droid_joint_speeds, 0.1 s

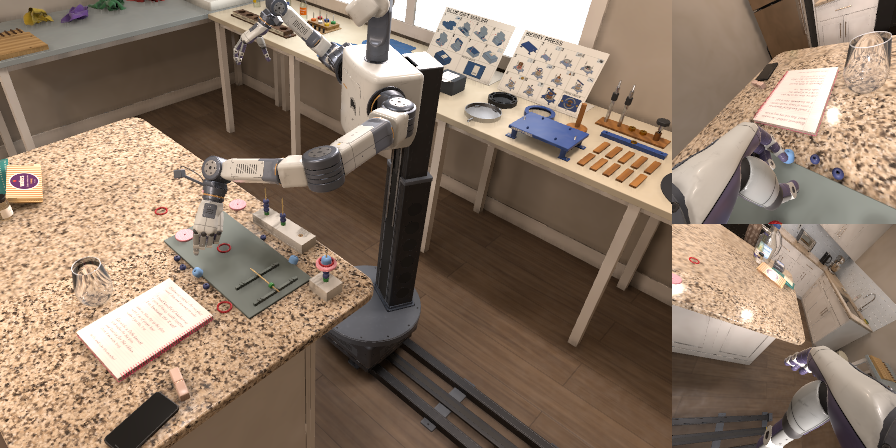R joints -32 64 75 118 84 -98 3, 338 -525 261, 0 0 -100, 100 0 0, 96, tips 15 -12 123, 21 106 124, 4 106 125, -13 107 122, -28 104 102. L joints 90 36 -105 81 -127 83 -50, 683 293 71, 25 -8 -97, -28 -96 1, 16, tips 15 -25 125, 15 -69 126, 6 -43 74, -10 -40 66, -21 -39 60. Torso joints 759. Base. Camera 717 1505 1072, -27 -74 -62, -95 32 3

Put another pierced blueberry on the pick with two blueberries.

[0.00, 0.00, 0.01, 0.01, 0.00, -0.01, 0.01, 0.00, 0.000, 0.000, 0.000, 0.000, 0.000, 0.000, 0.000, 0.000, 0.000, 0.000, 0.000, 0.000, 0.000, 0.000, 0.000, -0.18, -0.41, 0.02, -0.81, 0.08, 0.01, 0.08, 0.83, 0.000, 0.000, 0.000, 0.000, 0.000, 0.000, 0.000, 0.000, 0.000, 0.000, 0.000, 0.000, 0.000, 0.000, 0.000, 0.000, 0.000, 0.000, 0.00]
